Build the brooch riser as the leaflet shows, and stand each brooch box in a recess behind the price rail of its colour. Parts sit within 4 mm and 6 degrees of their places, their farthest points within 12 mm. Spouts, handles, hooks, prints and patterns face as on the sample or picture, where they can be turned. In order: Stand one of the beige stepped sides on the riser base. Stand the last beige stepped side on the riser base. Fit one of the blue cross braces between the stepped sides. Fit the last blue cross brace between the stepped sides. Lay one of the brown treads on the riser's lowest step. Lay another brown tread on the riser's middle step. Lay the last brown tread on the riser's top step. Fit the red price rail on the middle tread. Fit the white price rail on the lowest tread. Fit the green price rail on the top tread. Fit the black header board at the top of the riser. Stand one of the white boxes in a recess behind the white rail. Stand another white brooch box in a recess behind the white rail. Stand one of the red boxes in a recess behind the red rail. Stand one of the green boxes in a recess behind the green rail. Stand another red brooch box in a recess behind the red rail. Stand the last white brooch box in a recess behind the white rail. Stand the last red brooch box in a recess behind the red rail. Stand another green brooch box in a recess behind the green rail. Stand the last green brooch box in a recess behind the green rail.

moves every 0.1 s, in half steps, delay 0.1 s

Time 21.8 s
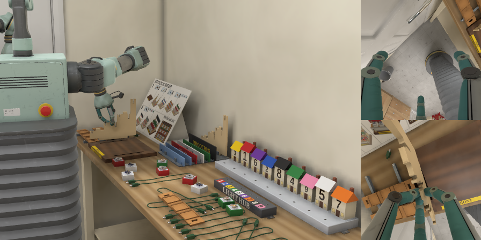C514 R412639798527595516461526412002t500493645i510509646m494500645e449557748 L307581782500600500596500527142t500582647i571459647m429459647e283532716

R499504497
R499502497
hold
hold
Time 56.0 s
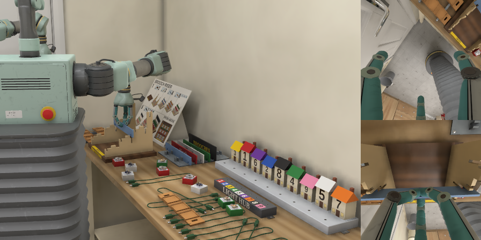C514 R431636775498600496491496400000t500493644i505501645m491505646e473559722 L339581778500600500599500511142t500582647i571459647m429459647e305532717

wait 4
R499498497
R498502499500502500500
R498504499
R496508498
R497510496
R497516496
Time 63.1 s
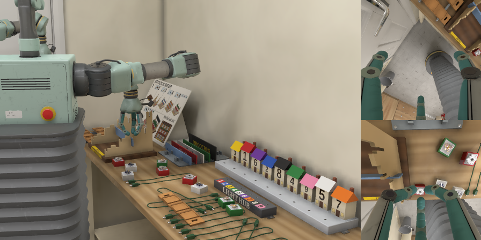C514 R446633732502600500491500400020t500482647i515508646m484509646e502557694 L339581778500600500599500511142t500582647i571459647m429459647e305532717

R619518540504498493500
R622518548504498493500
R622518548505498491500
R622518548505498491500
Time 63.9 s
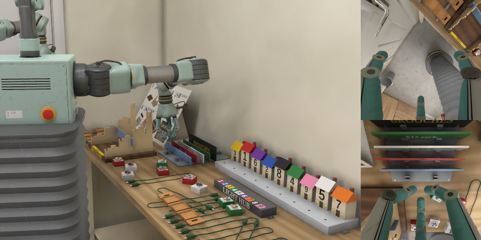C514 R485641746509600504493505400020t500482647i515508646m484509646e509561682 L339581778500600500599500511142t500582647i571459647m429459647e305532717

R534540513
R515534506502500496500
R504524500
R499512497
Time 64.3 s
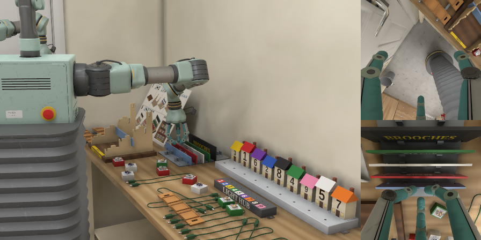C514 R494648749510599505493506400020t500482647i515508646m484509646e508562683 L339582778500600500599500511142t500582647i571459647m429459647e305532717

R497506496
hold
hold
hold
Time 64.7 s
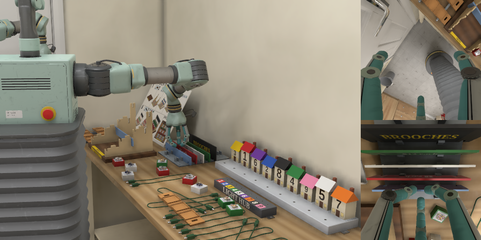C514 R494650749511599505494506400020t500482647i515508646m484509646e508563684 L339581778500600500599500511142t500582647i571459647m429459647e305532717

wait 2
R499500497
R498506499
R498514499
R496522498
R497528496
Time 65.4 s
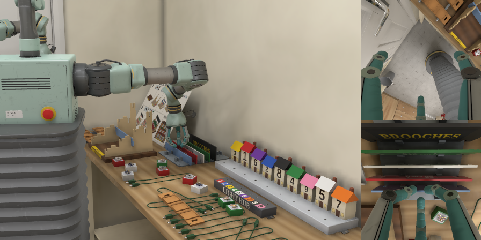C514 R494652749511599506494506400020t500482647i515508646m484509646e508563685 L339581778500600500599500511142t500582647i571459647m429459647e305532717

R497528496
R499522497
R498514499
hold
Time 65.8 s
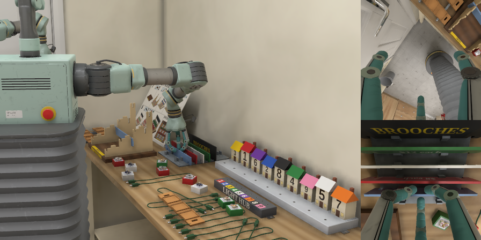C514 R494657749511599505494506400020t500482647i515508646m484509646e507565686 L339581778500600500599500511142t500582647i571459647m429459647e305532717

hold
hold
hold
Rt500506500i496498501m503498501
hold
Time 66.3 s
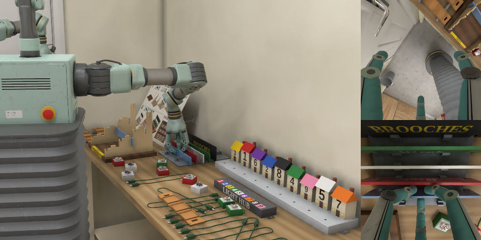C514 R494658749511599505494506400020t500482647i515508646m484509646e507566686 L339581778500600500599500511142t500582647i571459647m429459647e305532717

Rt500506500i496498500m504498500
Rt500506500i494497500m505497500
Rt500506500i494497500m505497500
Rt500506500m503499500
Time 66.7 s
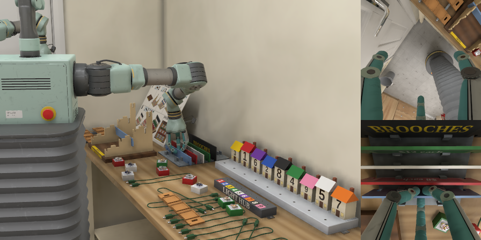C514 R494658749511599505494506400008t500490647i510505647m488507647e507566686 L339581778500600500599500511142t500582647i571459647m429459647e305532717

Rt500502499i498499499m503498499
Rt500511493i485492490m517490489
Rt500521485i473485478m529483477
Rt500528480i467482469m536479467
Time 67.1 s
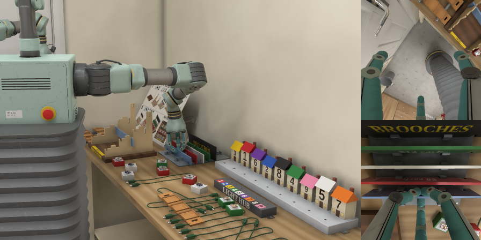C514 R494658749511599505494506400002t500493646i506503646m489507647e507566686 L339581778500600500599500511142t500582647i571459647m429459647e305532717

R499494497i468482469m535479468
R499486497t500526481m534480469
R499472497
R499450497
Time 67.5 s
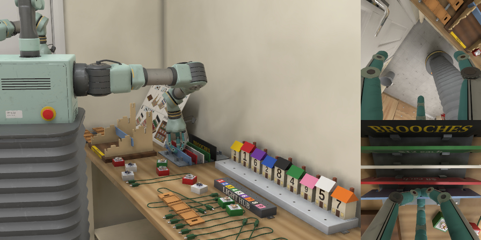C514 R494657749511599505493506400000t500494645i505503645m490506646e507565686 L339581778500600500599500511142t500582647i571459647m429459647e305532717

R499426497
R499402497
R494384499
R490372502
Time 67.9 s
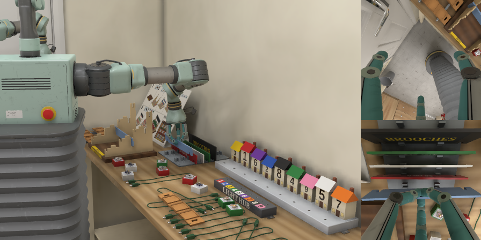C514 R494645749511599506494506400000t500494645i505503645m490507646e508562683 L339581778500600500599500511142t500582647i571459647m429459647e305532717

R477372510e495456506
R458382523498500504500
R438398537495500504500
R417414551495500506500
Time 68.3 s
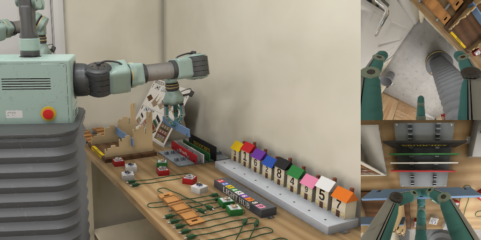C514 R490625752510599506494506400000t500494645i505503645m490507646e509556682 L339581778500600500599500511142t500582647i571459647m429459647e305532717

R403424560495502506500
R396428565494502508500
R393428566494502508500
R393428566495502509500
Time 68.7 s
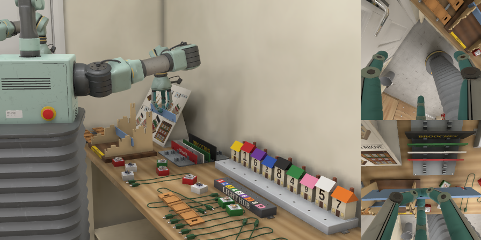C514 R474613762506600502493502400000t500494645i505503645m490507646e501549694 L339582779500600500599500511142t500582647i571459647m429459647e305532717

R392430564495500509500
R394430564495500509500
R398440562495500509500
R405454557496502507500
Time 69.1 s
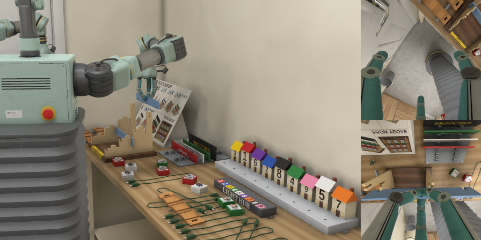C514 R457602773501600499492499400000t500494645i505503645m490507646e488542708 L339581778500600500599500511142t500582647i571459647m429459647e305531717

R422488545497502505500
R443528531498502504500
R466568518
R483594507501500503500
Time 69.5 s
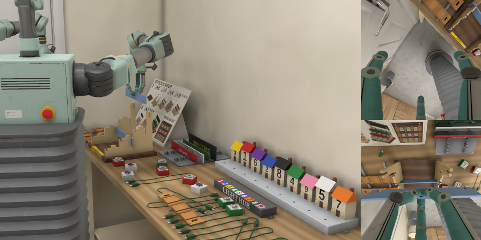C514 R444601781498600496491496400000t500494645i505503645m490507646e475540717 L339581779500600500599500511142t500582647i571459647m429459647e305531717

R493600501
R497590496
R497566496
R497544496
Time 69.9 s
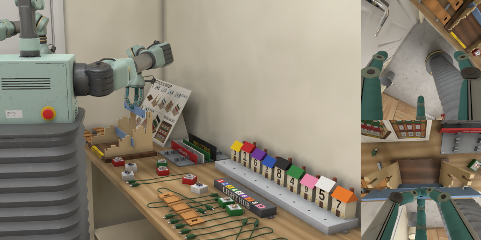C514 R443617782497600496491496400000t500494645i505503645m490507646e475550720 L340581778500600500599500511142t500582647i571459647m429459647e305531717

R497526496
R497514496
hold
R499500497
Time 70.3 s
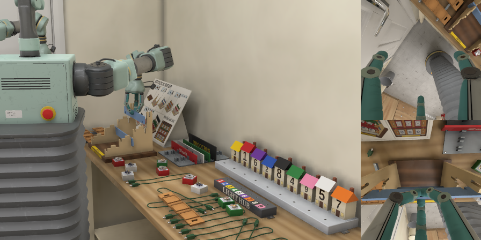C514 R443623782497600497491497400000t500494645i505503645m490507646e475553720 L339581778500600500599500511142t500582647i571459647m429459647e304531717

hold
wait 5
R499498497
R501500498501500498500
R504506500502500496500
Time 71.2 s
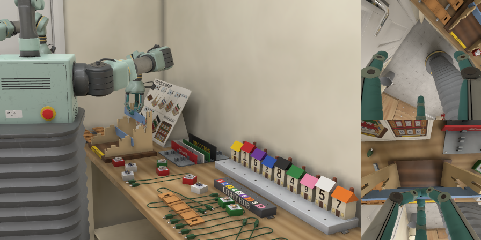C514 R443623782497600497491497400000t500494645i505503645m490507646e475554720 L339581778500600500599500511142t500582647i571459647m429459647e305531717

R507510504503502495500
R507514504503502495500
R507514504
R504512500502500496500
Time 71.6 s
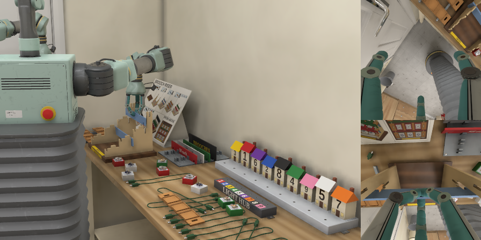C514 R444625783499600498491498400000t500494645i505503645m490507646e475554720 L339581778500600500599500511142t500582647i571459647m429459647e305531717

hold
R499502497
hold
R497498496
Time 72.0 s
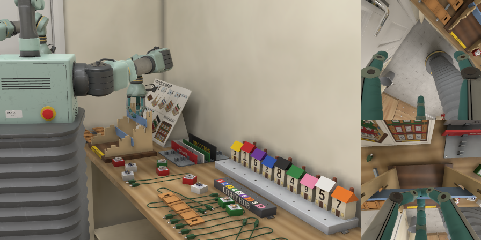C514 R445627783501600499491499400000t500494645i505503645m490507646e475555720 L339581778500600500599500511142t500582647i571459647m429459647e305531717

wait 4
R497498496502500501500
hold
R497502496
R499504497
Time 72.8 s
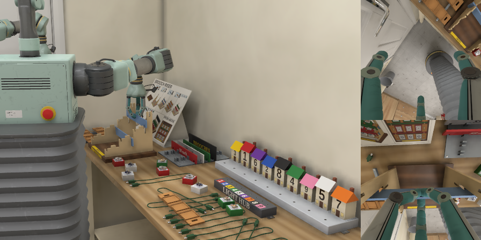C514 R445627783500600499491499400000t500494645i505503645m490507646e475556720 L339581778500600500599500511142t500582647i571459647m429459647e305531717

R499508497
R499510497
R497514496
R497516496
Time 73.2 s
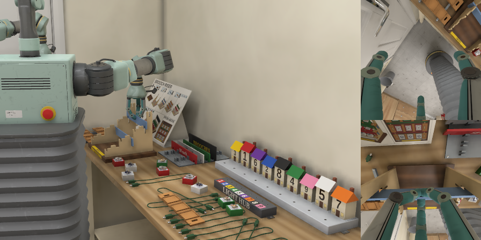C514 R445629784500600499491499400000t500494645i505503645m490507646e475557720 L339581778500600500599500511142t500582647i571459647m429459647e305531717

R497520496
R497524496
R497526496
R497526496
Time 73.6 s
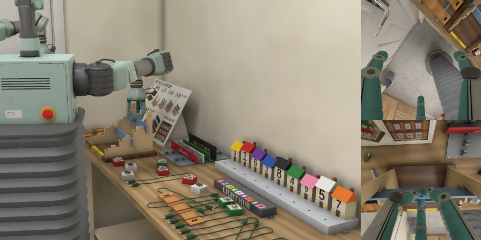C514 R445632783500600499490499400000t500494645i505503645m491507646e475558721 L339581778500600500599500511142t500582647i571459647m429459647e305531717

R497524496
R497522496
R497516496
R497514496
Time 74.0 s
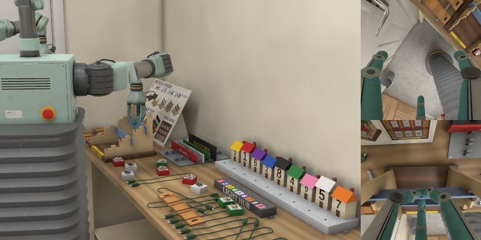C514 R445635783500600499491499400000t500495645i505503645m491507646e475561721 L339581778500600500599500511142t500582647i571459647m429459647e305531717

Ri469483470
hold
hold
hold
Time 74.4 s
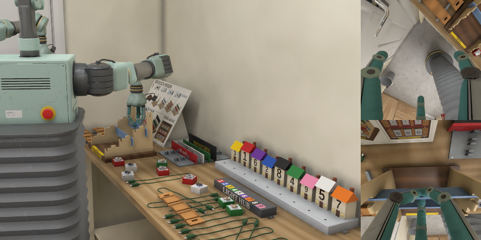C514 R445637783500600499491499400000t500495645i505502645m491507646e474562721 L339581778500600500599500511142t500582647i571459647m429459647e305531717

hold
Rt500513492i482490487m519488487
Rt500499500i499500500m501500500
Rt500499500i501501500m499501500
Rt500498500i502501500m498501500
Rt500498499i502502499m498501499
Rt500492500i507505500m494503500
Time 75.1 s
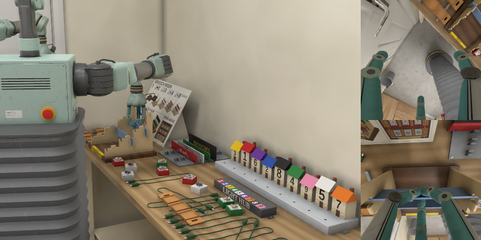C514 R445638783500600499491499400005t500492646i508503646m488508647e474562721 L339581778500600500599500511142t500582647i571459647m429459647e305531717

Rt500480500i517511500m486507499
Rt500472500i523514500m480510500
Rt500473500i525515500m477512500
Rt500481501i519511501
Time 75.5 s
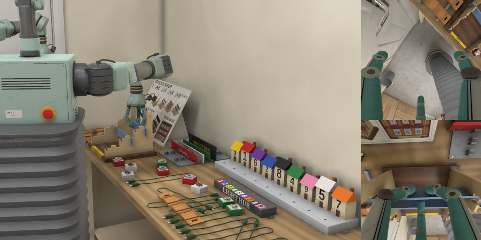C514 R445638783500600499491499400037t500473646i521512646m477514646e474562721 L339581778500600500599500511142t500582647i571459647m429459647e305531717

hold
hold
hold
hold
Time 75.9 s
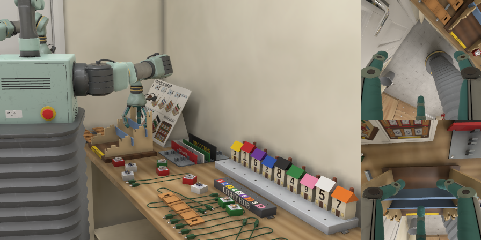C514 R445638783500600499491499400076t500454647i540523647m461523646e474562721 L339581778500600500599500511142t500582647i571459647m429459647e305531717

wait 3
R499494497
R499486497
R499474497
R508458497502500501500
R524442497503500499500
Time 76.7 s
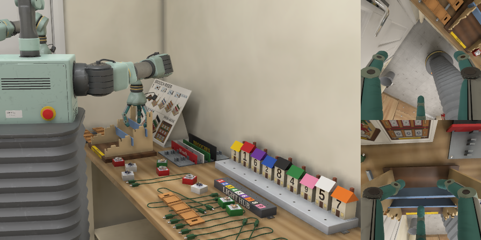C514 R445636784500600499491499400076t500454647i540523647m460523646e475561721 L339581779500600500599500511142t500582647i571459647m429459647e305531717

R547430495505500498500
R573422495507498499500
R595420495510498498500
R607420497512498499500
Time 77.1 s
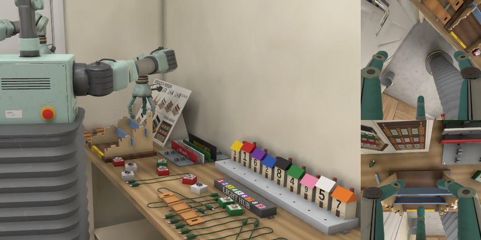C514 R454625784500600502491502400076t500454647i540523647m460523646e479555717 L339581778500600500599500511142t500582647i571459647m429459647e305531717

R612420497512498499500
R614420498512498499500
R613420496513496498500
R613420496513496498500
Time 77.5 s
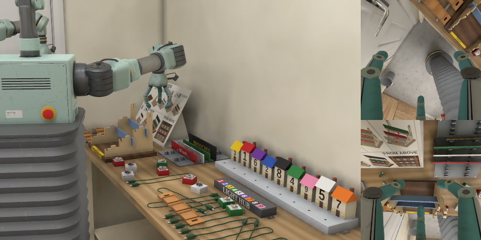C514 R473612784500600509492509401076t500454647i540523647m460523646e487550710 L339581778500600500599500511142t500582647i571459647m429459647e305531717

R608422496513496498500
R601428496512498499500
R581440497510498498500
R558456496507500499500
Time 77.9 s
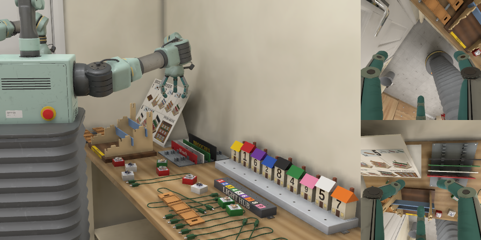C514 R491600784501599516494516401076t500454647i540523647m460523646e493546704 L339581778500600500599500511142t500582647i571459647m429459647e304531717

R533472497
R515484497
hold
hold
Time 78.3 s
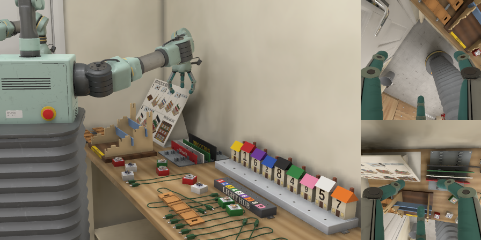C514 R497596784501598518494518402076t500454647i540523647m460523646e493544702 L339581778500600500599500511142t500582647i571459647m429459647e304532717

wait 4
R496496495
hold
hold
hold
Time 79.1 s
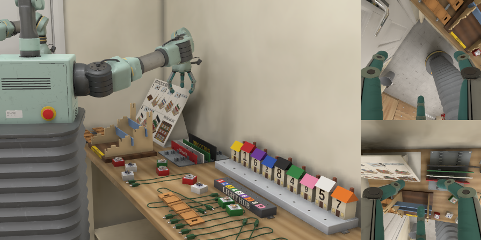C514 R497595784501598518494518402076t500454647i540523647m460523646e493544702 L339581778500600500599500511142t500582647i571459647m429459647e304531717

B500500501
B502500508
B506501521
B510501537
B513501550
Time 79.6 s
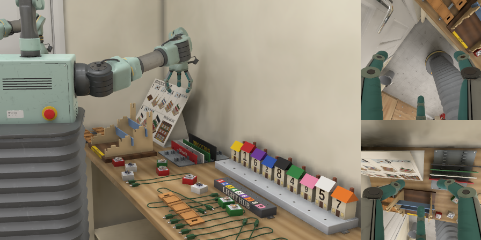C514 R491595789500598519498519402076t500454647i540523647m460523646e491544706 L334581778499600500599500514142t500582647i571459647m429459647e302532716

B516502562
B519503570
B521503575
B520503576
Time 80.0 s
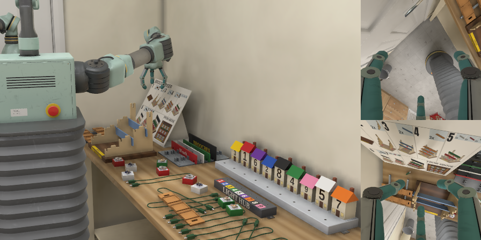C514 R457596816497598518516518403076t500454647i540523647m460523646e474544731 L304582776500600500595500532142t500582647i571459647m429459647e287532709

B519503574
B518502568
B516502559
B512502547
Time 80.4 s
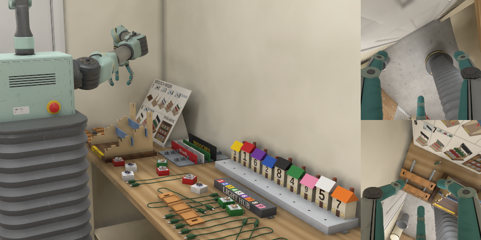C514 R414595837493598517536518408076t500454647i540523647m460523646e449544758 L273581766500600500586500551142t500582647i571459647m429459647e269531697

B509501533
B505500518
hold
hold
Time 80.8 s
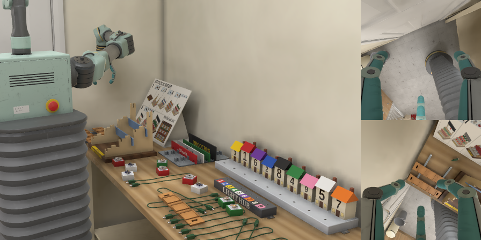C514 R396596843492598516543518412076t500454647i540523647m460523646e434544769 L261582760500600500581500558142t500582647i571459647m429459647e261531689

hold
hold
hold
hold
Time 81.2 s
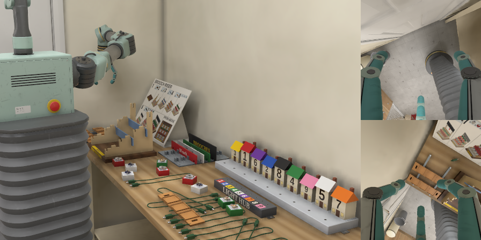C514 R397595842492598517543519412076t500454647i540523647m460523646e434544769 L262581760500600500582500558142t500582647i571459647m429459647e261531689

hold
hold
hold
R501508494
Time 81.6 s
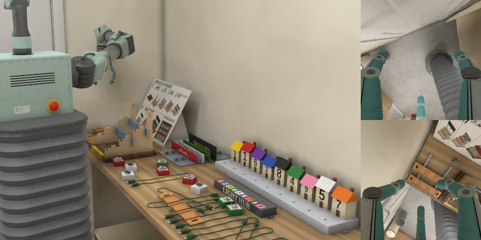C514 R396596843492598516543518412076t500454647i540523647m460523646e433544769 L262582760500600500581500558142t500582647i571459647m429459647e261532690

R498524495
R496554495
R495580497
R495608497 L500500496
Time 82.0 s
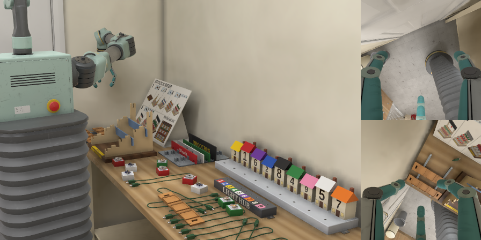C514 R396601842492598517543518412076t500454647i540523647m460523646e434546769 L262581760500600500581500558142t500582647i571459647m429459647e261531690

R495626497
R493636496
R493640496502498501500
R494638495
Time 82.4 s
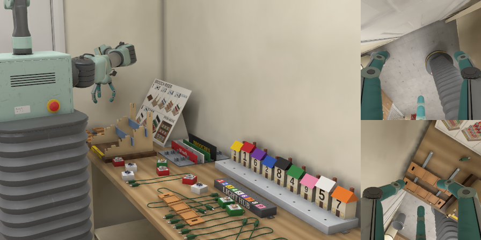C514 R395622843492598516543518412076t500454647i540523647m460523646e434555771 L262582760500600500581500558142t500582647i571459647m429459647e261532690

R494634495
R494616495
R496598495
R497568496
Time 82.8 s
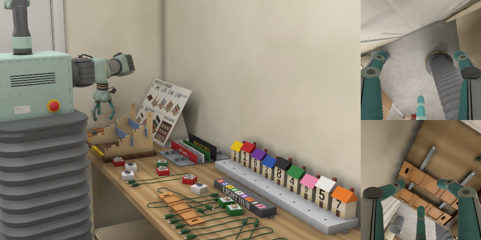C514 R394644843492598517544518412076t500454647i540523647m460523646e432567772 L262582760500600500581500558142t500582647i571459647m429459647e261532689

R497544496
R499524497
R500512496
hold
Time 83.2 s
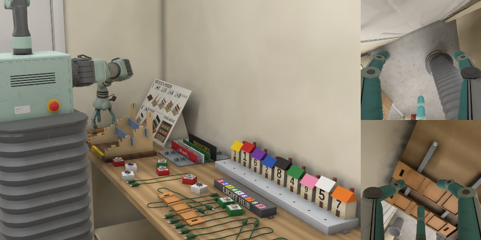C514 R394653843492598517544519412076t500454647i540523647m460523646e430572772 L262582760500600500581500558142t500582647i571459647m429459647e261532689

hold
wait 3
R500500496
R500504496
R501512494502500501500
